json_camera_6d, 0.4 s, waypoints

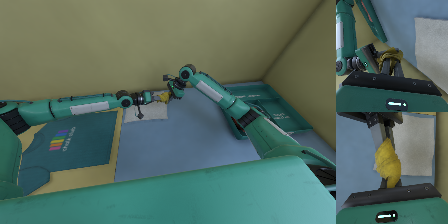R -4 -68 680, -48 59 65, -36 -81 46, 10. L -33 -75 647, 84 -8 53, -52 11 85, 11. Base. Head -8 52. Camera 585, 0 -61 -79
{"right": {"position": [-0.004, -0.068, 0.680], "rotation": [-0.799, 0.010, -0.601, -0.359, -0.810, 0.464], "gripper": 0.010}, "left": {"position": [-0.033, -0.075, 0.647], "rotation": [0.124, 0.991, -0.054, -0.522, 0.111, 0.846], "gripper": 0.011}, "base": [0.000, 0.000, 0.000], "head": [-0.138, 0.907]}

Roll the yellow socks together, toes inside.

{"right": {"position": [-0.003, -0.068, 0.680], "rotation": [-0.800, 0.009, -0.600, -0.359, -0.809, 0.465], "gripper": 0.006}, "left": {"position": [-0.032, -0.076, 0.648], "rotation": [0.258, 0.925, -0.278, -0.472, 0.371, 0.799], "gripper": 0.011}, "base": [0.000, 0.000, 0.000], "head": [-0.139, 0.907]}
